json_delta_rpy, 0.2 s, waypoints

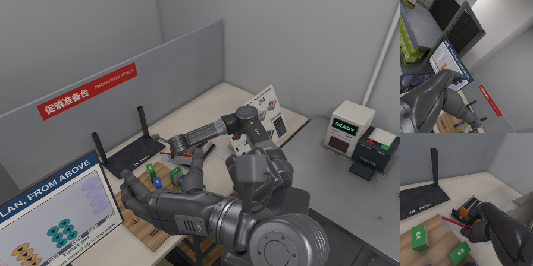R 510 -380 1034, 32 6 -94, 18 -98 0, 0, tips 15 41 124, 24 55 126, 6 55 125, -10 43 56, -22 42 51. L 140 181 1668, 64 -75 -18, -74 -66 10, 96, tips 15 12 123, 21 -106 124, 4 -106 125, -13 -107 122, -28 -104 102. Base. Camera -58 431 1999, 35 -68 -65, -91 -41 -6

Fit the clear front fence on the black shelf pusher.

{"right": {"position": {"x": 11.6, "y": -49.1, "z": -11.4}, "rotation": {"roll": 0.0, "pitch": 0.0, "yaw": -10.5}, "grip": 0.01, "thumb": {"thumb_x": 1.0, "thumb_y": 12.9, "thumb_z": -4.0}, "index": {"index_x": -1.8, "index_y": -6.4, "index_z": -3.0}, "middle": {"middle_x": 0.1, "middle_y": -5.7, "middle_z": -2.6}, "ring": {"ring_x": -0.1, "ring_y": 0.2, "ring_z": -0.1}, "little": {"little_x": 0.3, "little_y": 0.0, "little_z": -0.1}}, "left": {"position": {"x": 0.2, "y": 0.3, "z": -0.6}, "thumb": {"thumb_x": 0.0, "thumb_y": -0.1, "thumb_z": 0.0}, "middle": {"middle_x": 0.0, "middle_y": 0.1, "middle_z": 0.0}}, "base": {"forward": 0.0, "left": 0.1, "turn_left": 0.0}}
